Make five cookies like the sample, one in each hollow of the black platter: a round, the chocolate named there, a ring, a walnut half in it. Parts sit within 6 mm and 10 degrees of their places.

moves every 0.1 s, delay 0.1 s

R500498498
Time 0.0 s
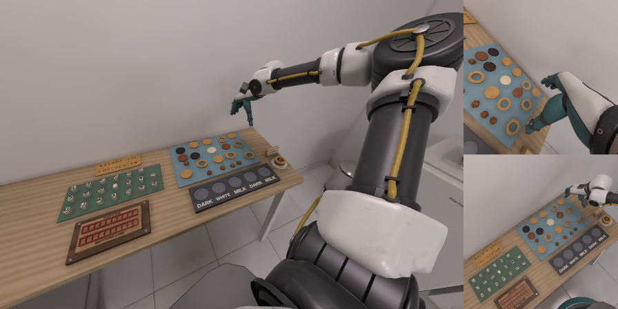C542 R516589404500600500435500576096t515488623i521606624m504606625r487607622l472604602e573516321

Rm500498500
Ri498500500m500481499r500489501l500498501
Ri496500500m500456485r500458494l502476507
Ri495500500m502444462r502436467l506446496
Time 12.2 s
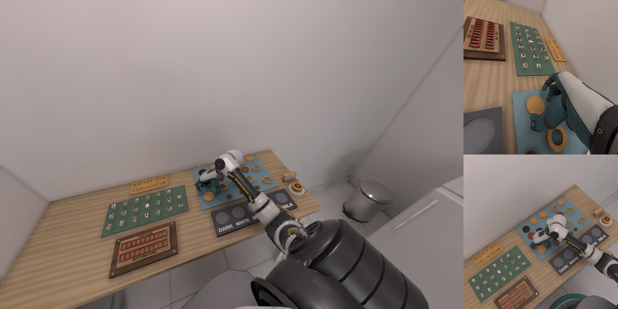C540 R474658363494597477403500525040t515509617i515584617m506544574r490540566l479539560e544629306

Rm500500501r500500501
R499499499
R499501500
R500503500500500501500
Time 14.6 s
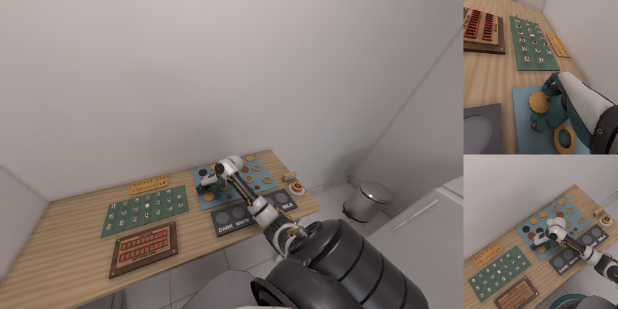C540 R474665363494597477403500525039t515509616i515584616m506544575r490540566l479539560e543631304

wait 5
R500500498
R500501498500501499500t500500499
hold
hold
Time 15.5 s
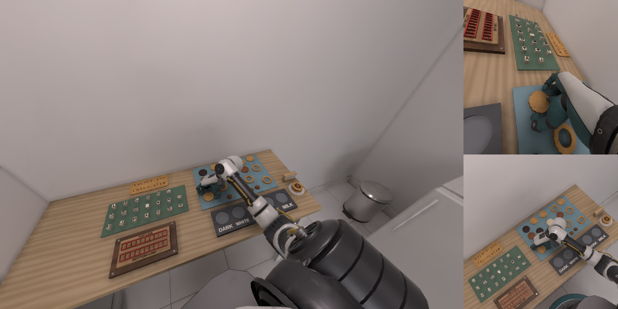C540 R474666363494597477403500526039t515510615i515584616m506544575r490540566l479539560e542631303

hold
R499504499t500503496i501495493
R499508499500499500500t500505493
R499509499t500506493i501496492
Rt500505496i500496497
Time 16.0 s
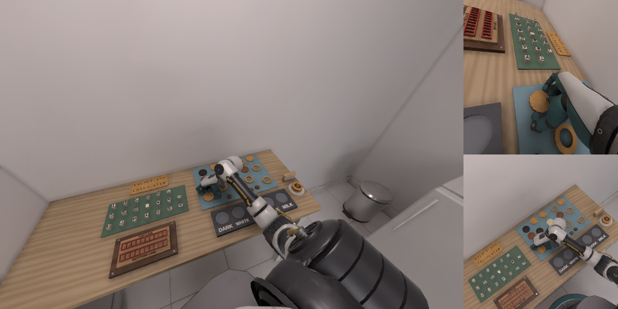C540 R474667363495597477403501525033t516513609i516579610m506544575r490540566l479539560e541631304

R499502499t499501503i499498501m500500499r500500499
R499500499500500501500t499501503i500496501m500500497r500500497l500500498
R500499499l500500497
R500498499t499503500i501495498m500500497r500500497
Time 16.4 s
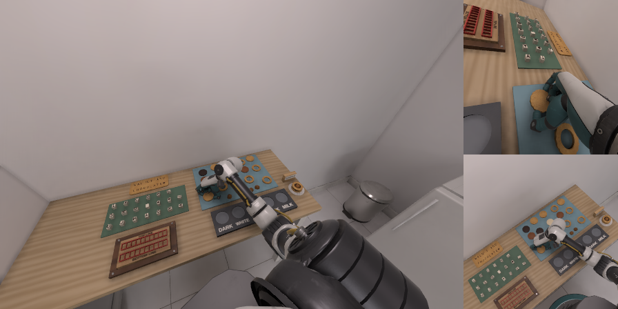C540 R474668363494597477403500525032t516514609i515579610m506544573r490540565l479539559e542631304

R500492498m500500497r500500497l500500497
R500487498
R500488499t500504499m500500497r500500497l501501498
hold
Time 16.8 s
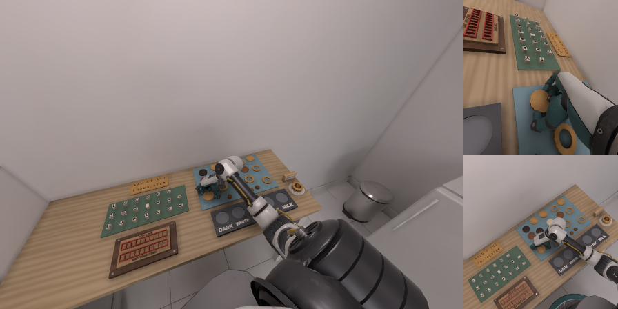C540 R474665363494597477403500525032t515514609i516578608m506544569r490540561l479539555e543631304

Ri500497499m500500497r500501498l500501498
hold
hold
R504491493500503500500t501504499r499501499
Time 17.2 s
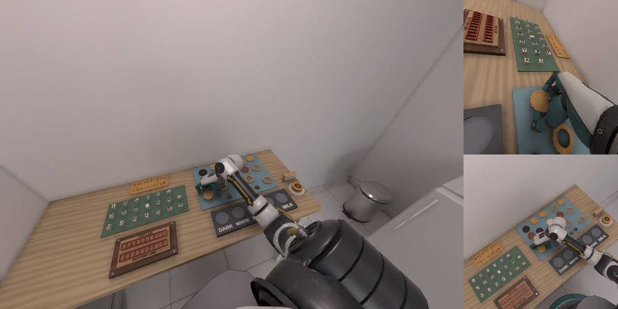C540 R474664363494597477403500525032t515514609i516578608m506544566r490541559l479540553e543630304

R509484485500506500500
R517483473500510500500
R523487464500512500500
R527492458500513500500
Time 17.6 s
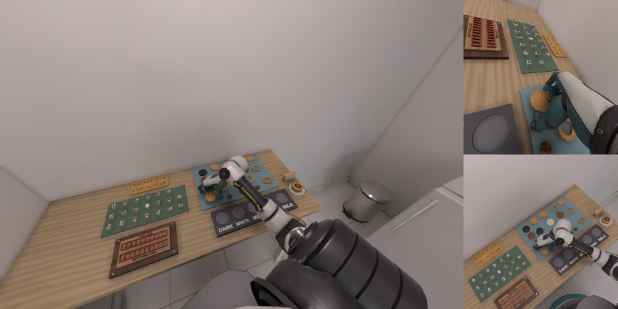C540 R480659354491597478407500537032t516514609i516578608m506544566r490542559l478540553e558630298

R527497458500513500500
R523502462500512500500
R518506469499510500500
R512512479499508500500
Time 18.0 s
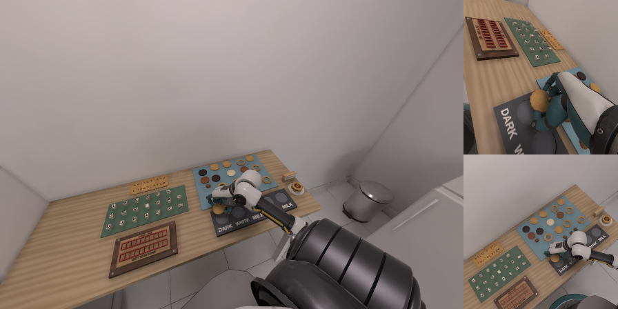C540 R489659340487597480414499551032t516514609i516578608m506544566r490542559l478540553e574626289

R506516488500506500500
R502515495
R499511499500501499500
R499506500
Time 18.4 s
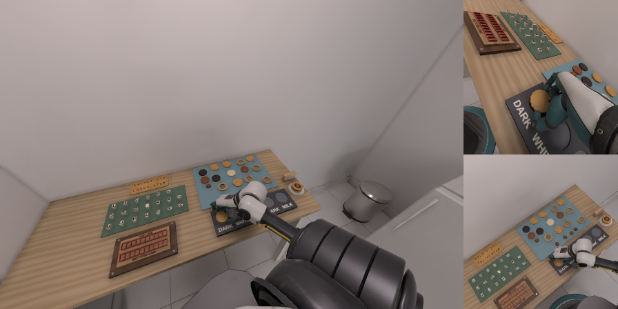C540 R492665336486597481418500557032t516514609i516578608m506544566r490542559l478540553e578627279

hold
hold
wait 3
R498499501
hold
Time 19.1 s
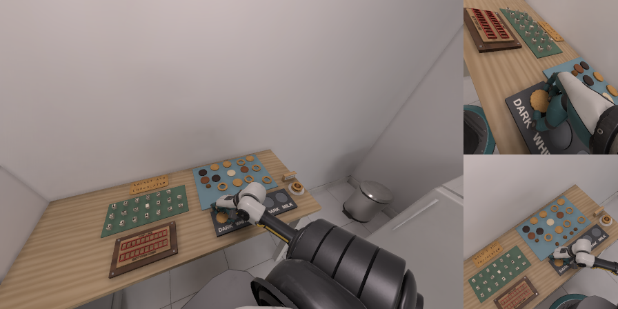C540 R492666336487597480418500557032t516514609i516578608m506544566r490542559l478540553e577628279

hold
hold
R499496499t500502500i500498500
R499493499t500501500i500499500
R499485500t500498503i500502504
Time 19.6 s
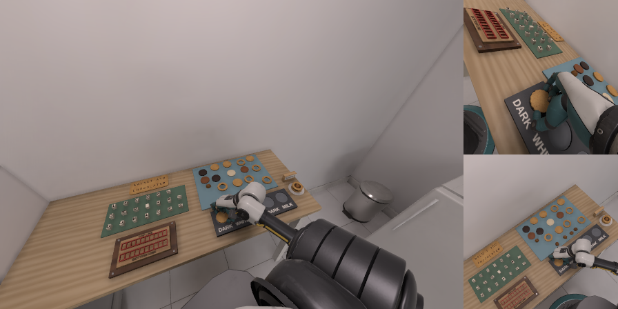C540 R492665336486597480418500557032t516514609i516579608m506544566r490542559l478540553e578627279

R498479501500501500500t499496506i499504507
R497482509500505500500t499497505
R496490518500509500500i500502504m500500502r500500502l500500502
R494495526500514500500t500499501i500501501m500500505r500500503l500500503
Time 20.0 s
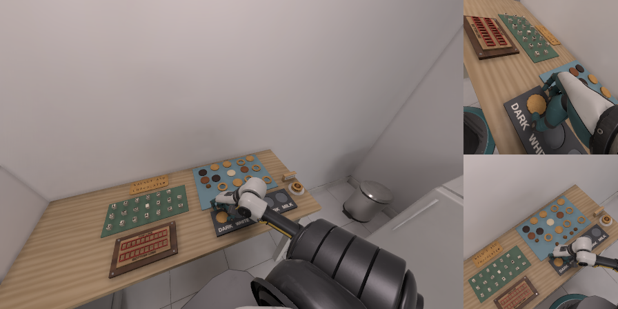C540 R491659339485597481420500561038t515510614i515583615m506544566r490542559l478540553e578625284

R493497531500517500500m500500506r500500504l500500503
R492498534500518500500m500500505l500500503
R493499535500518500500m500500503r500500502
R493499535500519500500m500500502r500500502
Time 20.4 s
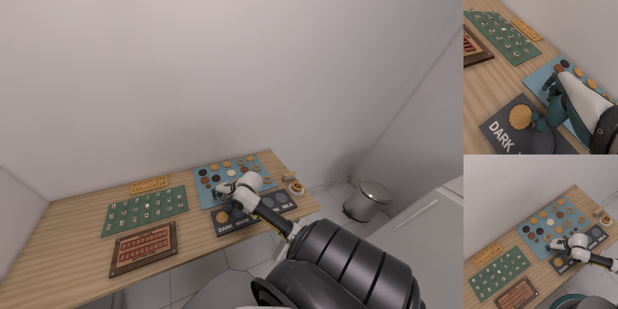C540 R489658352481597484436500577039t515510615i515583616m506544573r490542563l478540557e567631286

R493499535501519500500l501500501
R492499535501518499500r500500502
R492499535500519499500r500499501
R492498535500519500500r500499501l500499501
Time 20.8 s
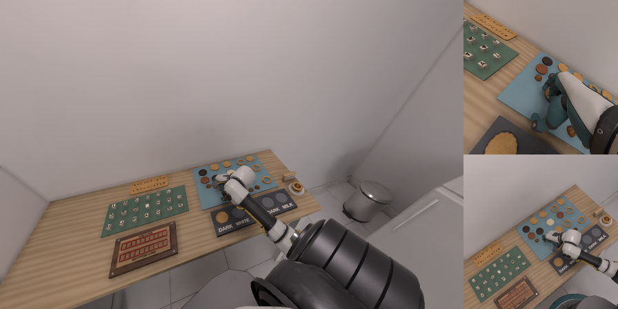C540 R486658367478597490459500591039t515510615i515583616m506544574r490541565l478540558e552635289

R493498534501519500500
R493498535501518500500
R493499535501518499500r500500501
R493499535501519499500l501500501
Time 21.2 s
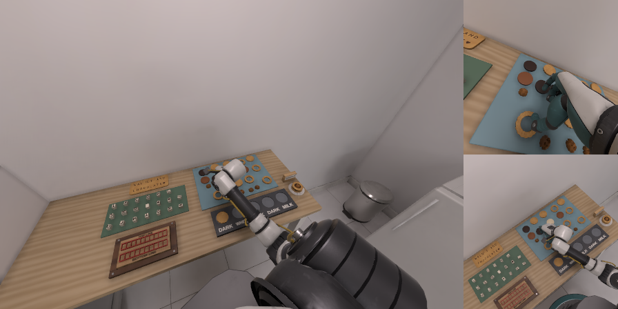C540 R483658381476597496484500599039t515510615i515583616m506544574r490540566l478539559e539635295

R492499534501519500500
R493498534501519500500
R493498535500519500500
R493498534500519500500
